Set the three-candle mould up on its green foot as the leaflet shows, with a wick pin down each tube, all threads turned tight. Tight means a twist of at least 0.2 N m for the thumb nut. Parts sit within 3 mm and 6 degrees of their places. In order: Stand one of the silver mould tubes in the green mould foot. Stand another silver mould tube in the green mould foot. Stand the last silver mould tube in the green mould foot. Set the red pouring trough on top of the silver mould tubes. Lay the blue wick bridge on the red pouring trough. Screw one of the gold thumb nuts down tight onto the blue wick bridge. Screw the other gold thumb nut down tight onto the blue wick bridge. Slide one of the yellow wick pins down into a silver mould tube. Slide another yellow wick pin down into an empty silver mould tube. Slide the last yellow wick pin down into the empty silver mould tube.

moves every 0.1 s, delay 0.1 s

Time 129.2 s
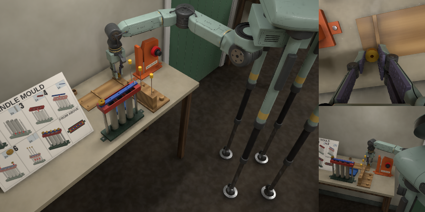C546 R445735535499600500420499440025e531671565

R500453493500490499500
R500453488500485500500
R500459483500483500500
R500464478500482500500
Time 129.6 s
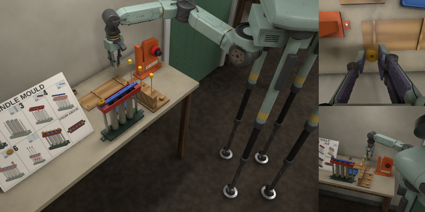C546 R445716531499600500431499427025e531662563

R501469473500481500500
R502473468500481500500
R503479465501482499500
R503482462500482499500
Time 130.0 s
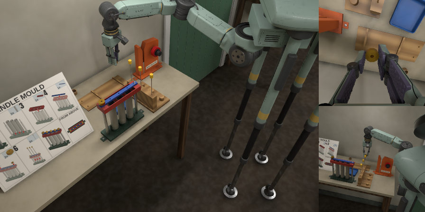C546 R446703519499600500454499411025e528655558

R504484462500482500500
R506484462500482500500
R509483462500481500500
R512483465500482500500
